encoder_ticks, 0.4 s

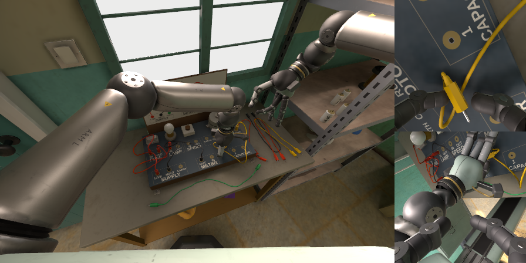R joints 116 46 -121 79 -67 65 -135, 548 -221 290, -26 68 -69, -18 -73 -66, 21, tips 0 -20 144, 23 98 133, 0 19 146, -23 103 129. L joints 92 -12 -112 66 -68 7 154, 532 -122 50, 6 -2 -100, -96 28 -6, 22, tips 0 21 129, 23 -103 129, 0 -19 131, -23 -103 129. Torso joints 756. Base. Head -1 50. Camera 133 -4 658, 64 -1 -77, -2 -100 0
3364,2571,676,2949,1286,2785,512,21,0,-20,144,23,98,133,0,19,146,-23,103,129,3092,1912,774,2800,1273,2129,3796,22,0,21,129,23,-103,129,0,-19,131,-23,-103,129,756,0,0,2048,2037,2617

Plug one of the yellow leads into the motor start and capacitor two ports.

3364,2571,676,2949,1286,2785,512,22,0,-20,145,23,102,129,0,19,146,-23,102,128,3088,1912,783,2795,1262,2122,3834,22,0,20,129,23,-102,129,0,-19,131,-23,-103,129,756,0,0,2048,2037,2617
